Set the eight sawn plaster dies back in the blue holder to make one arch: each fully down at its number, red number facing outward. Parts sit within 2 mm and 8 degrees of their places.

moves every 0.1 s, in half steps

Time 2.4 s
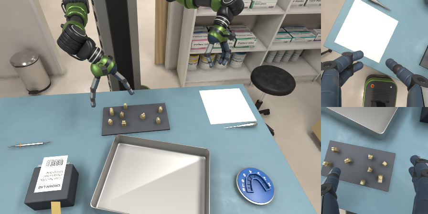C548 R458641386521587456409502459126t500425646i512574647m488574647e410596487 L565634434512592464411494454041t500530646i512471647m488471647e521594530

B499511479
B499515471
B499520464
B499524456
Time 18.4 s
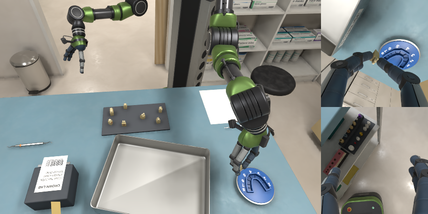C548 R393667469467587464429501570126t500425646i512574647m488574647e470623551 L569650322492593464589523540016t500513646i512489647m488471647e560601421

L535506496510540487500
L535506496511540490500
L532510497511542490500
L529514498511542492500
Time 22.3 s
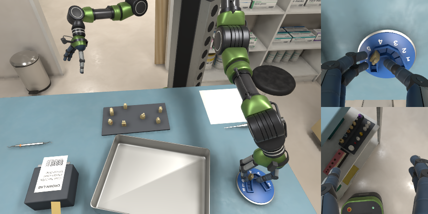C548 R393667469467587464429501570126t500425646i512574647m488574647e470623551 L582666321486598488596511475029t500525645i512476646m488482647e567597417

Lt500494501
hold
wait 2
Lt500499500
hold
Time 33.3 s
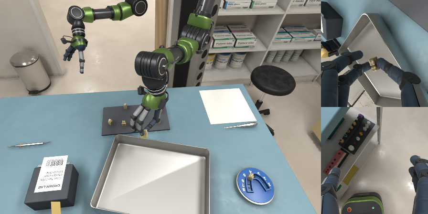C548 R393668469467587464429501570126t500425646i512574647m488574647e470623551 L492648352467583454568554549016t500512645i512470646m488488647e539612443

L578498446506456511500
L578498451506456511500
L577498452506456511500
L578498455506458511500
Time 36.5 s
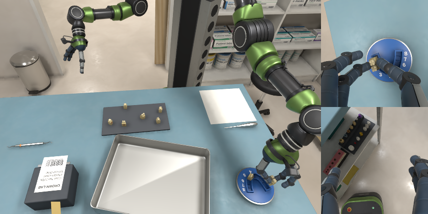C548 R393668469467587464429501570126t500425646i512574647m488574647e470623551 L593657314513594469403518514016t500512645i512470646m488488647e581589412

hold
hold
hold
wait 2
L497496505
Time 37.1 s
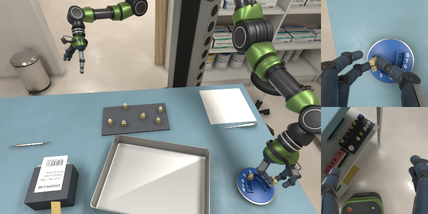C548 R393668469467587464429501570126t500425646i512574647m488574647e470623551 L594657314514594469402518511016t500512645i512470646m488488647e581589412

hold
hold
hold
L497498501503496493500
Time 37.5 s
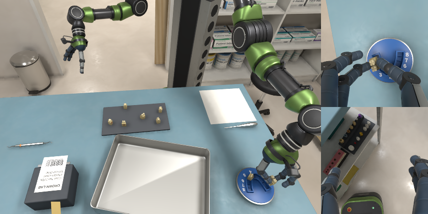C548 R393668469467587464429501570126t500425646i512574647m488574647e470623551 L594657315514594469402518511016t500512645i512470646m488488647e581590413

L494502499506494487500
L493506501506496487500
L495512502
L500520504
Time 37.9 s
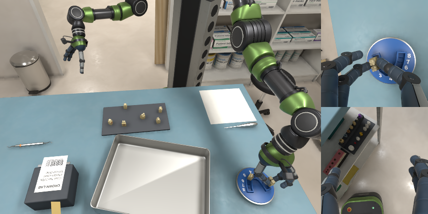C548 R393668469467587464429501570126t500425646i512574647m488574647e470623551 L593659314521594473403524510016t500512645i512470646m488488647e579588411

L500526504
L501526503
L501522503
L499518502
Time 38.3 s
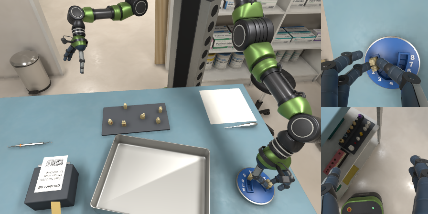C548 R393668469467587464429501570126t500425646i512574647m488574647e470623551 L593664314521594473403524510016t500512645i512470646m488488647e579587410

L498514504
hold
L500500504
hold
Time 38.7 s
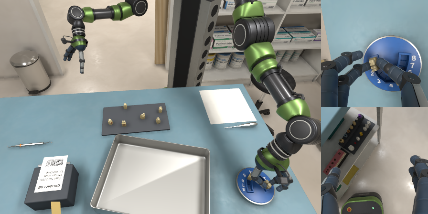C548 R393668469467587464429501570126t500425646i512574647m488574647e470623551 L593666314521594473403524510016t500512645i512470646m488488647e579586409

hold
Lt500508500m500491500
Lt500513500m500489500
Lt500515499m500490499
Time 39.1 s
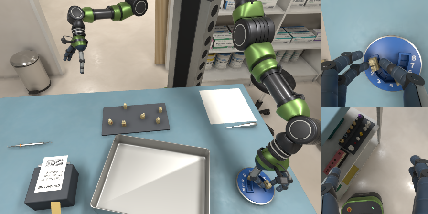C548 R393668469467587464429501570126t500425646i512574647m488574647e470623551 L593666314521594473403524510028t500520645i512470646m488481647e579586409

Lt500505500m500496500
Lt500497501m500502500
Lt500494501
Lm500503500
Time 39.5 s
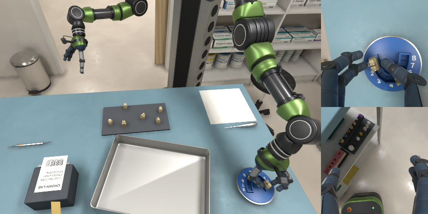C548 R393668469467587464429501570126t500425646i512574647m488574647e470623551 L593666314521594473403524510028t500520645i512470646m488481647e579586409

hold
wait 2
L498484504
L498470504
L495456506501502503500
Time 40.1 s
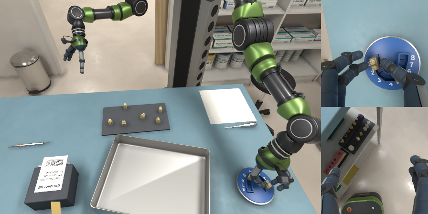C548 R393668469467587464429501570126t500425646i512574647m488574647e470623551 L593664314521594473403524510026t500519645i512470646m488482647e579587410

L487448509499504506500
L460446519498508510500
L430452531498510514500
L404462541498512514500
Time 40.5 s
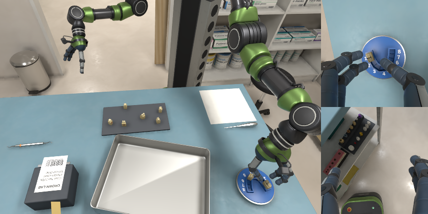C548 R393668469467587464429501570126t500425646i512574647m488574647e470623551 L587655317514595471403519513026t500519645i512470646m488482647e577593415

L391470548497514512500
L389478554496514509500
L391482559496512509500
L393486565496512509500
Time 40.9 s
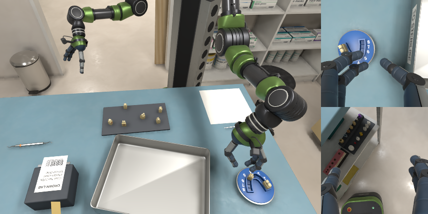C548 R393668469467587464429501570126t500425646i512574647m488574647e470623551 L567650326506595468403513521026t500519645i512470646m488482647e569604426

L395488568497512507500
L398492572495514506500
L399496574495514506500
L401500580497514505500
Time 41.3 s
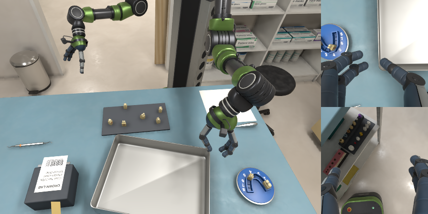C548 R393668469467587464429501570126t500425646i512574647m488574647e470623551 L548649338499594465405510528026t500519645i512470646m488482647e563612438

L405500581497512505500
L409500586497514505500
L414504590498514504500
L417508593499514502500
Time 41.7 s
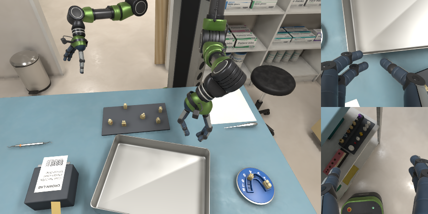C548 R393668469467587464429501570126t500425646i512574647m488574647e470623551 L533649352494593464407508535026t500519645i512470646m488482647e559618451

L422510596502512501500
L426512598502512501500
L430514602503512499500
L436520605504512495500
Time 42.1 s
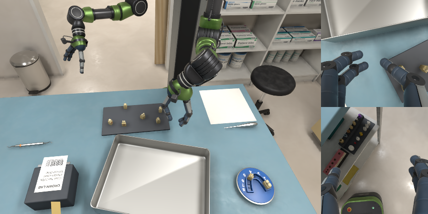C548 R393668469467587464429501570126t500425646i512574647m488574647e470623551 L517652372492593465410508543026t500519645i512470646m488482647e557622465

L442522605503510493500
L449526600502506490500
L457528592501504489500
L469532576499502488500
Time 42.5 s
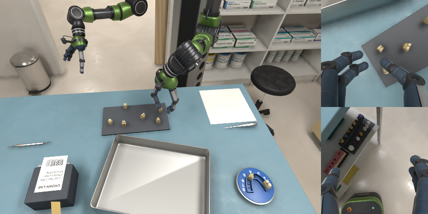C548 R393668469467587464429501570126t500425646i512574647m488574647e470623551 L507656390496594466413513547026t500519645i512470646m488482647e559623477

L478532556499502488500
L489522532
hold
hold
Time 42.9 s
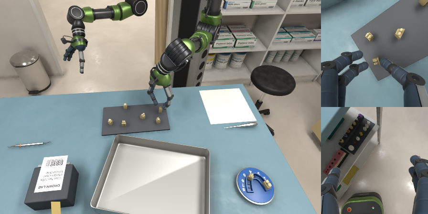C548 R393668469467587464429501570126t500425646i512574647m488574647e470623551 L504661397501594465414518548026t500519645i512470646m488482647e561624482

L502500501500500500500
hold
L502500501
L502512501
L502524501
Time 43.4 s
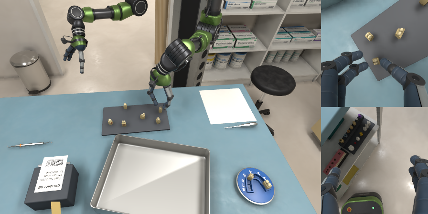C548 R393668469467587464429501570126t500425646i512574647m488574647e470623551 L504662397501594465414518548026t500519645i512470646m488482647e561624482

L504532502
L504532502
L502526501
L501518503
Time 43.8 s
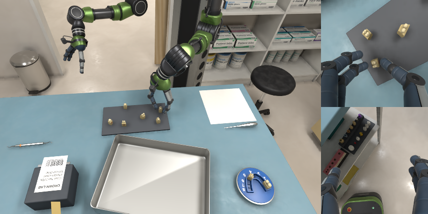C548 R393668469467587464429501570126t500425646i512574647m488574647e470623551 L505668397501594466414518548026t500519645i512470646m488482647e561624483

L501508503
hold
hold
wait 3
L503500499
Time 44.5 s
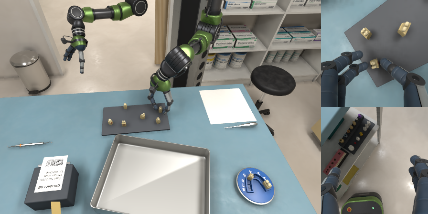C548 R393668469467587464429501570126t500425646i512574647m488574647e470623551 L505669397501594466414518548026t500519645i512470646m488482647e561624483

hold
L503500499
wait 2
Lt500493500m500507500
hold
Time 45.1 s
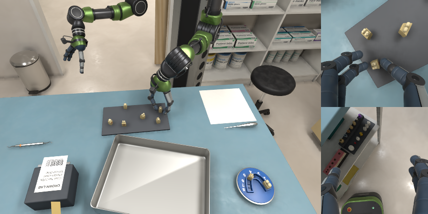C548 R393668469467587464429501570126t500425646i512574647m488574647e470623551 L505669397501594466414518548024t500518645i512470646m488483647e561624483

hold
Lt500498500
Lt500498500m500504499
Lt500497500m500506498
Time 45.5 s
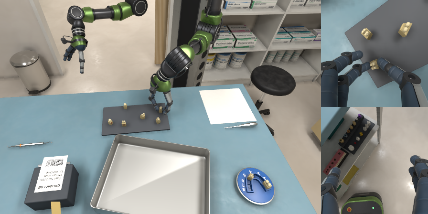C548 R393668469467587464429501570126t500425646i512574647m488574647e470623551 L505669397501594465414518548018t500513646i512470646m488487647e561624483

Lt500496500m500507498
Lm500508497
Lt500495498
Lm500508496
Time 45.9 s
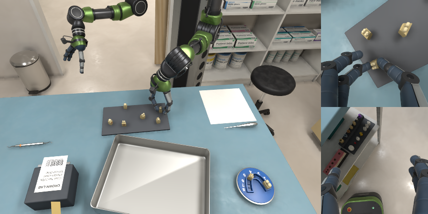C548 R393668469467587464429501570126t500425646i512574647m488574647e470623551 L505669397501594465414518548016t500513647i512470646m488488647e561624483

hold
hold
hold
L502486501
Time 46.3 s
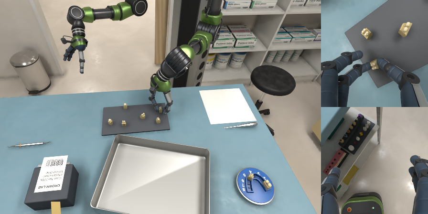C548 R393668469467587464429501570126t500425646i512574647m488574647e470623551 L505669397501594466414518548016t500513646i512470646m488488646e561624483

L502472501
L502454501
L503444495501502503500
L511438472501504507500
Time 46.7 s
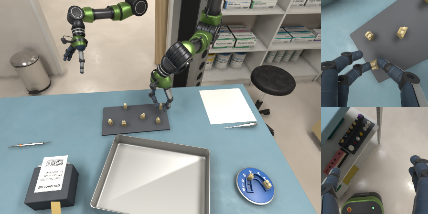C548 R393668469467587464429501570126t500425646i512574647m488574647e470623551 L505662397500594466414518548016t500513646i512470646m488488646e561624482

L521438441501506512500
L534446414501508512500
L546458398500508509500
L555470391500508504500
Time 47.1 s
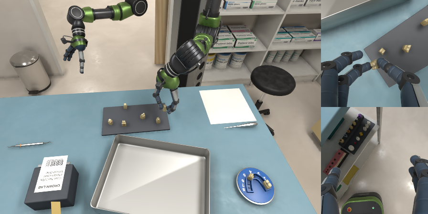C548 R393668469467587464429501570126t500425646i512574647m488574647e470623551 L510652383492594467415512552016t500513646i512470646m488488646e557623470

L562474392497506501500
L566478396498506499500
L572480399499506497500
L576484403500506496500
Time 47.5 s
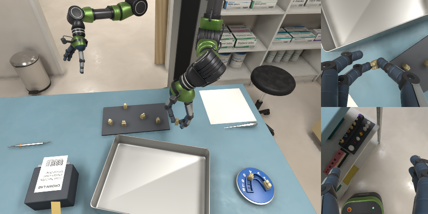C548 R393668469467587464429501570126t500425646i512574647m488574647e470623551 L521649363490594466418511556016t500513646i512470646m488488646e556619453

L580488405500506496500
L584494409501508494500
L590496412501508494500
L594496418503508495500
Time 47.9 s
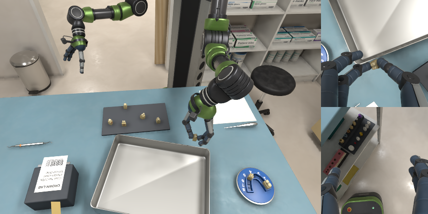C548 R393668469467587464429501570126t500425646i512574647m488574647e470623551 L536648346491594468421513560016t500513646i512470646m488488646e559612437

L596496421504506495500
L600500428504506495500
L603506431504506495500
L605512436503506495500
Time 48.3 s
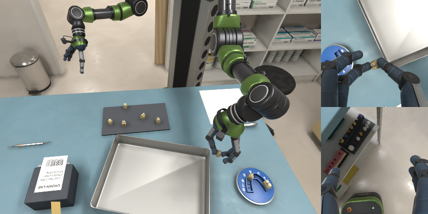C548 R393668469467587464429501570126t500425646i512574647m488574647e470623551 L554648331492595471424513564016t500513646i512470646m488488646e566601422

L605516441502508496500
L601522450499508497500
L592526459495506497500
L575530471492506498500
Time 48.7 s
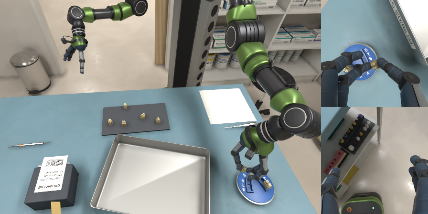C548 R393668469467587464429501570126t500425646i512574647m488574647e470623551 L572653320492596471427514567016t500513646i512470646m488488646e575587409

L555530482490506498500
L531520490
hold
hold
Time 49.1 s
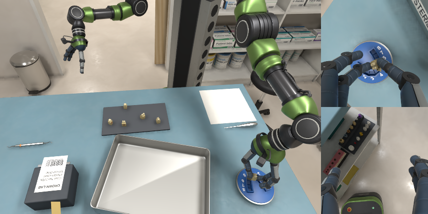C548 R393668469467587464429501570126t500425646i512574647m488574647e470623551 L580657317492594468429517568016t500513646i512470646m488488646e579580405

hold
L500496504
hold
hold
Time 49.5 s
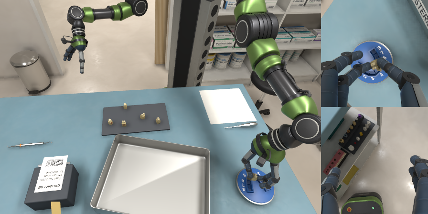C548 R393668469467587464429501570126t500425646i512574647m488574647e470623551 L580657317493594468429518568016t500513646i512470646m488488646e579581406

hold
hold
L497496505
hold
L497496505
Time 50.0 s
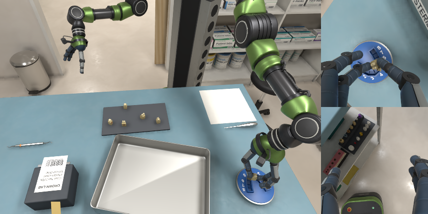C548 R393668469467587464429501570126t500425646i512574647m488574647e470623551 L580657317493594468429518568016t500513646i512470646m488488646e579581406

hold
hold
L525490527499492502500
L551484551499486502500
L571488571499482502500
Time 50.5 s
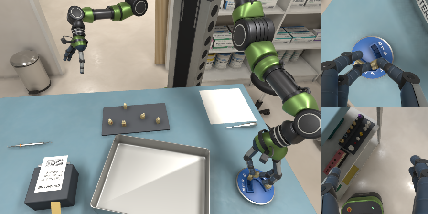C548 R393668469467587464429501570126t500425646i512574647m488574647e470623551 L583656321493594467426518565016t500513646i512470646m488488646e580588411

L574496577499484502500
L573514576499486502500
L570528572500486500500
L559544563500486500500
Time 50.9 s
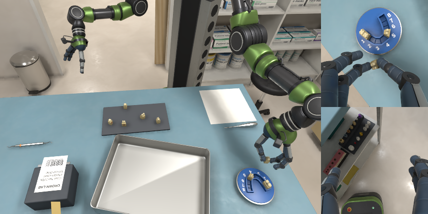C548 R393668469467587464429501570126t500425646i512574647m488574647e470623551 L597658334496594466420517558016t500513646i512470646m488488646e584599424

L549552552500486500500
L530538534
L514518518
hold
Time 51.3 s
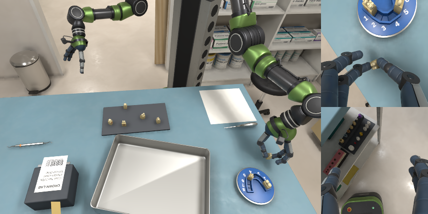C548 R393668469467587464429501570126t500425646i512574647m488574647e470623551 L604665340497594466417517553016t500513646i512470646m488488646e585603429

hold
hold
L500508504
L500516504502498501500
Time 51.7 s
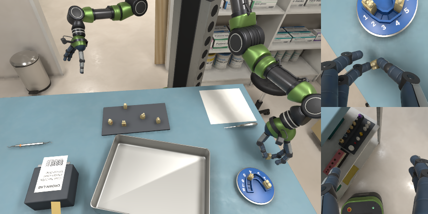C548 R393668469467587464429501570126t500425646i512574647m488574647e470623551 L604666341498594466417517553016t500513646i512470646m488488646e585603429

L500522504
L501520503
L501516503
L501510503
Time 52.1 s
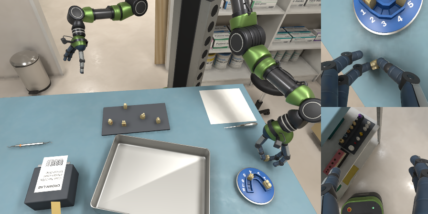C548 R393668469467587464429501570126t500425646i512574647m488574647e470623551 L604670341498594467416516552016t500513646i512470646m488488646e586603428

hold
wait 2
L499498502
hold
Lt500513499m500489499
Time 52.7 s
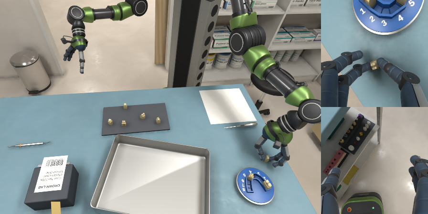C548 R393668469467587464429501570126t500425646i512574647m488574647e470623551 L604671341498594467416516552016t500513646i512470646m488488646e586602428

Lt500512498m500491498
Lt500511497m500491498
Lt500504500m500496501
Lt500498501m500500502
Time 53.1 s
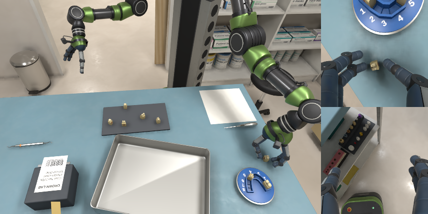C548 R393668469467587464429501570126t500425646i512574647m488574647e470623551 L604671341498594467416516552033t500525644i512470646m488479645e586602428

Lt500495502m500502502
Lm500503501
hold
hold
Lt500499500
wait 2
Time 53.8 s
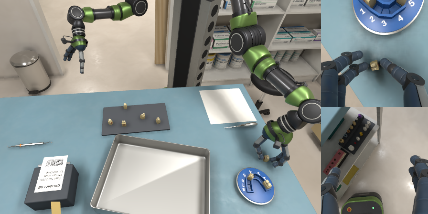C548 R393668469467587464429501570126t500425646i512574647m488574647e470623551 L604671341498594467416516552026t500519646i512470646m488482647e586602428

L501484503
L501472503
L501456503
L498450504
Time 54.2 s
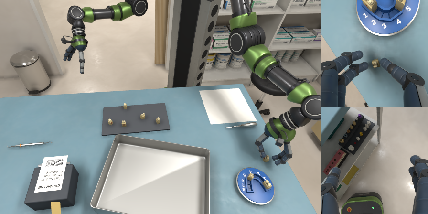C548 R393668469467587464429501570126t500425646i512574647m488574647e470623551 L604666341498594467416516552026t500519646i512470646m488482647e585603429

L499460506498502499500
L498478508497502496500
hold
L500496504
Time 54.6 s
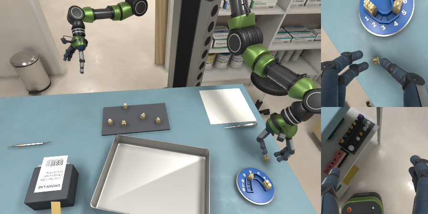C548 R393668469467587464429501570126t500425646i512574647m488574647e470623551 L604662341499594466417518553026t500519646i512470646m488482647e585604430

hold
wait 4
L500498500
hold
hold
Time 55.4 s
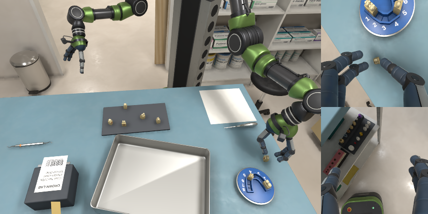C548 R393668469467587464429501570126t500425646i512574647m488574647e470623551 L604662341499594466417518553026t500519646i512470646m488482647e585604430

hold
L500516504500502500500
L501532507
L501540507498502499500
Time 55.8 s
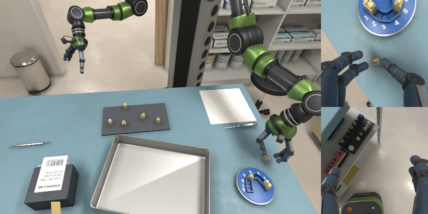C548 R393668469467587464429501570126t500425646i512574647m488574647e470623551 L604665341499594466417518554026t500519646i512470646m488482647e585604430

L500534504
L498524504
L499516502500500500500
hold
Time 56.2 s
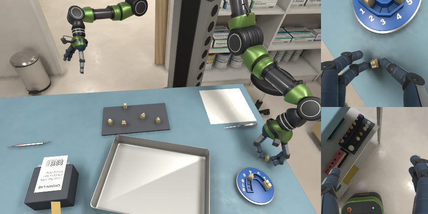C548 R393668469467587464429501570126t500425646i512574647m488574647e470623551 L604670341499594465418519554026t500519646i512470646m488482647e585604430

hold
hold
hold
Lt500493500m500507500
hold
